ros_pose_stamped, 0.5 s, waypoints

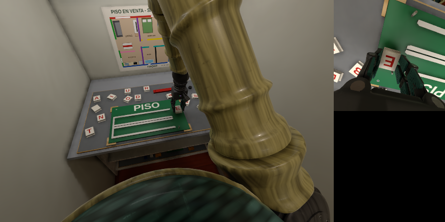R 595 -330 70, 0 0 -100, 22 97 0, 44. Head -25 48. Camera 122 -34 649, 61 -28 -74, -42 -91 0
pose: {position: {x: 0.5946, y: -0.3296, z: 0.0695}, orientation: {x: -0.113, y: -0.994, z: -0.002, w: 0.002}}
gripper: {position: 0.0437}
head: {pan: -0.436, tilt: 0.839}

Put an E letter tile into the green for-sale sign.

pose: {position: {x: 0.5989, y: -0.3223, z: 0.0421}, orientation: {x: -0.111, y: -0.994, z: 0.000, w: -0.002}}
gripper: {position: 0.0412}
